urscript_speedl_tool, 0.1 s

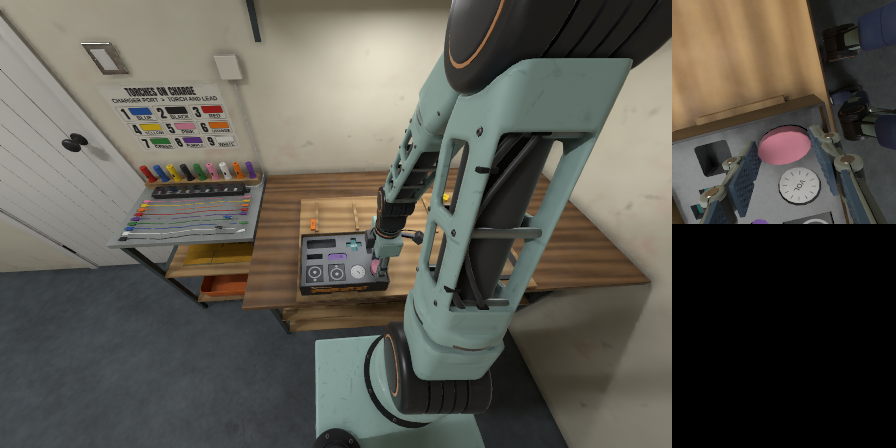R 130 620 337, 1 100 0, 7 0 -100, 53. Base. Camera 724, 0 78 63, 100 0 0

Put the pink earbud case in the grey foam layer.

speedl(in_tool([-0.001, 0.002, 0.018, 0.00, 0.00, 0.00]), a=5)
rq_move(172)
set_base([0.000, 0.000, 0.00])
